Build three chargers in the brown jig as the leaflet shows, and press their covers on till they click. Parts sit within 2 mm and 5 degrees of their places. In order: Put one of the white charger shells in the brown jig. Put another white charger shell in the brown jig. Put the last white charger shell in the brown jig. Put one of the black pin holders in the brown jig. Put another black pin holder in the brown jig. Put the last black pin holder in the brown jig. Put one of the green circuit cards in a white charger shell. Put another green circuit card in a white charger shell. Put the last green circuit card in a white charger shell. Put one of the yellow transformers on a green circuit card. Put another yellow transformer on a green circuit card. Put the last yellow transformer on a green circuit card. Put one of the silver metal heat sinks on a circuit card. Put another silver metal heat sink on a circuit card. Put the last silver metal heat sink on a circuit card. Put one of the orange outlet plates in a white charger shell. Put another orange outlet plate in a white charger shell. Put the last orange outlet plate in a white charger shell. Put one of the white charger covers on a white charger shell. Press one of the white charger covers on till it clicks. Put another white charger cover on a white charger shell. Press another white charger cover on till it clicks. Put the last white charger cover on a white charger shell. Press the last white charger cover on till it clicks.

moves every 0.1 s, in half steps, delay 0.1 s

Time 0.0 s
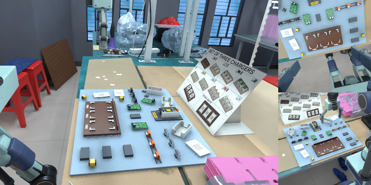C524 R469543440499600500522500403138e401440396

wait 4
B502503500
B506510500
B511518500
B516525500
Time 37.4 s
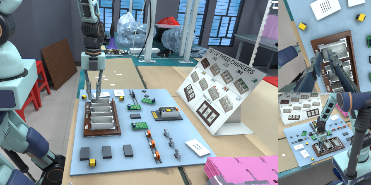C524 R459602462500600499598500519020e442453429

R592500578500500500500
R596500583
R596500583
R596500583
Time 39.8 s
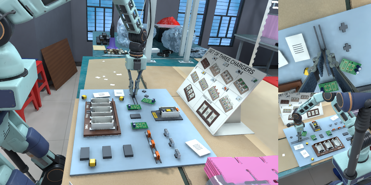C524 R501612499500600499598501519008e467484444

R500496500500500500497
R500478500
R495458493
R484444470
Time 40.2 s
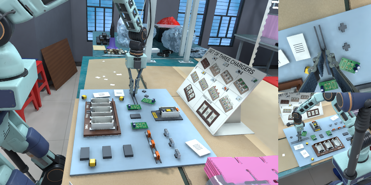C524 R501609499500600499598500519008e466483444

R473442440
R461462416
R454486402
R450498397
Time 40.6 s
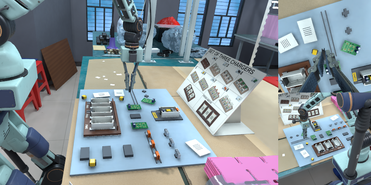C524 R494599485500600499598500519008e460470434

R450500397
R449500395
R449500395
R449500395
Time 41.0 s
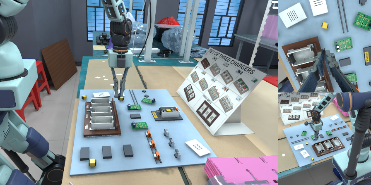C524 R483599462500600499598500519008e453459423

R450500397
R451500395
R451500395
R451500401
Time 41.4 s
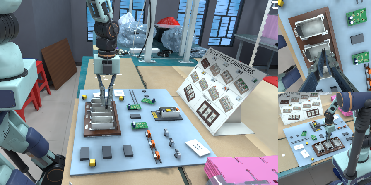C524 R473599439500600500598500519008e444452412

R454502408
R467506431
R482508458
R491506482
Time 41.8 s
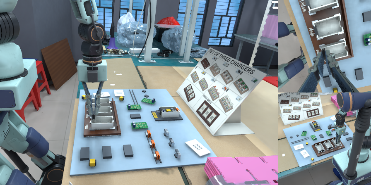C524 R464600422500600500598500519008e437449404

R498502494
hold
hold
R501504502
R501510502
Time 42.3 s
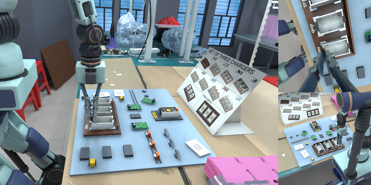C524 R464601420499600499598501519008e438449404

R501512502
R500514500
R500518500
R500520500
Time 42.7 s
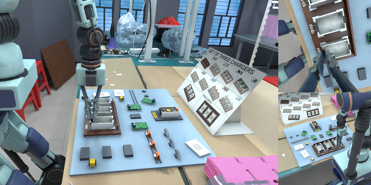C524 R464603421499600499598501519008e441451406

R500516500
R500512500
hold
R500504500500500500508
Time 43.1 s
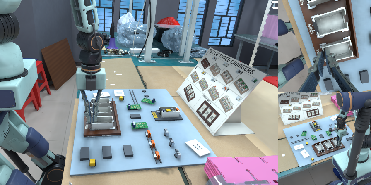C524 R464606421499600499598501519008e444452407

hold
hold
hold
R503496501500500500506
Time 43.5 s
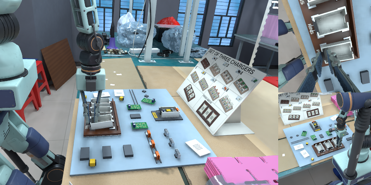C524 R463607421499600499598501519016e444453408

R507482502
R516468502
R550472507
R585486515
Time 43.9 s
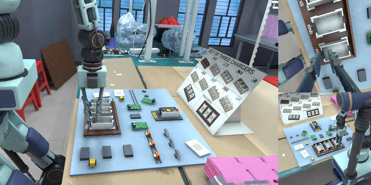C524 R465603421499600499598501519022e441451405

R606496519500500500500e544532475
R612500519e550538479
R610500518e549538488
R599502518
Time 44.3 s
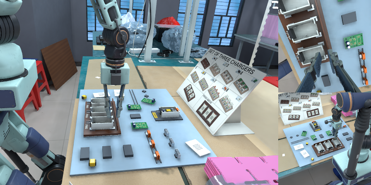C524 R486601425499600499598501519022e449457400

R573508513
R544514509
R520510503
hold
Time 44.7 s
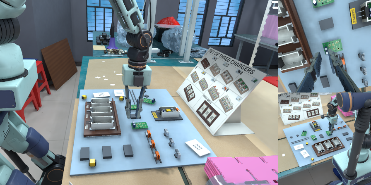C524 R503603428499600499598501519022e458465399

hold
hold
R500512500
R500524500
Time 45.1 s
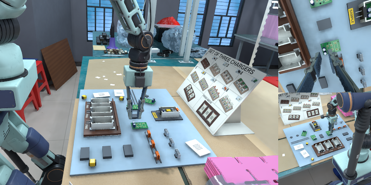C524 R503603428499600499598501519022e458464399

R501530502
R498526501
R498520501
R500514500
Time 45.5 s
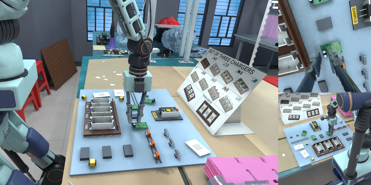C524 R503609428499600499598501519022e461467400

R500508500
hold
R500500500
R500500500500500500486
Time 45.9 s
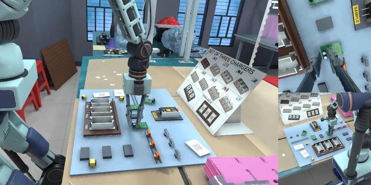C524 R503611428499600499598501519022e462468401

hold
hold
hold
R500498500
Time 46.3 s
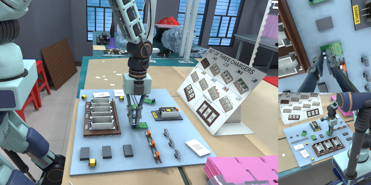C524 R503611428499600499598501519010e462468401

R499480498
R493460498500500500497
R467448493501500502500
R440444489500500504500
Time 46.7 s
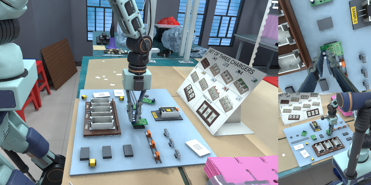C524 R502605428500600499598501519010e460466400

R414460482497500510500
R397484477498500516500
R395498478498500518500
R405502481498500516500
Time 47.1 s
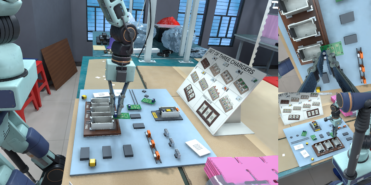C524 R482598423492600498598509519010e448456398

R427506487
R456510491498500507500
R479506495500500504500
hold
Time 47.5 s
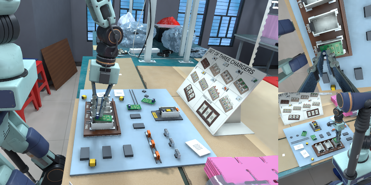C524 R469600421485599496597515519010e444454398

hold
hold
R500504500
R499508503
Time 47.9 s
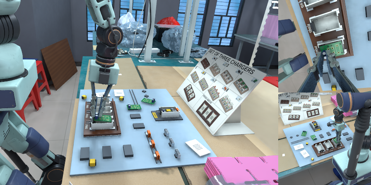C524 R469600421485599497597515519010e444454398

R497512503
R498514501
R499516498
R500518500
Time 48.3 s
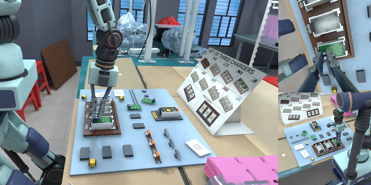C524 R468603421485599497597515519010e447456398

R501516502
R500512500
R500506500
R500502500500500500507
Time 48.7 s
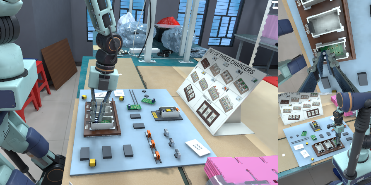C524 R468605421485599496597515519010e449457399

hold
hold
hold
R501498502500500500505
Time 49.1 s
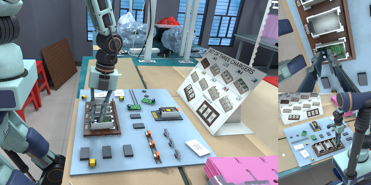C524 R468605421485599497597515519017e450457399

R505486507
R512474519499500498500
R531478546500500496500
R548492574502500495500
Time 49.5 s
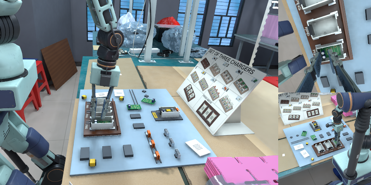C524 R470602424486599496597514519022e448456400

R559500591502500493500
R560500595501500491500
R560500595503500490500
R562500594505500490500
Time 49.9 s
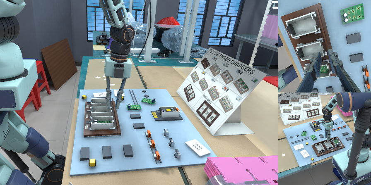C524 R483601444492600497598509519022e453459408

R559500591503500490500
R553500582503500490500
R541508561502500493500
R524514536502500495500
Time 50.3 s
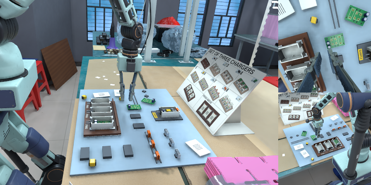C524 R495602462498600499598502519022e459464419

R511510517
hold
hold
hold
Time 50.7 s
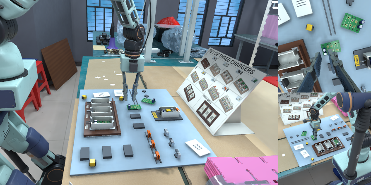C524 R497603466499600499598501519022e461467422

hold
R499512498
R499524498
R500530500
R500526500
